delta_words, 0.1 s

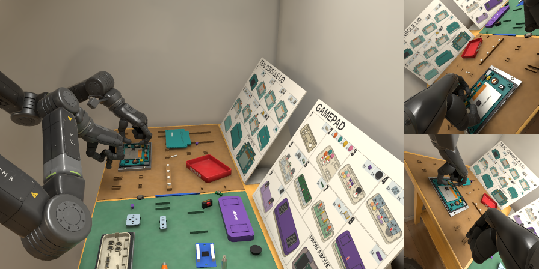R -257 473 866, 0 100 0, 83 0 56, 0, tips 21 44 80, 17 47 124, 6 43 74, -10 40 66, -22 38 60. L -220 506 1062, 0 100 0, -99 0 16, 14, tips 17 -27 106, 17 -68 107, 7 -43 74, -10 -40 66, -22 -39 59. Base. Camera 538, 0 41 91, 100 1 0

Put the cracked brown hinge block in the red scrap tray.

R right 0t501501500i500500500m500500500r500500500l500500500 L right 6 up 1 away 4 cw 11t500500501i500500500m500500500r500500500l500500500 B500500500
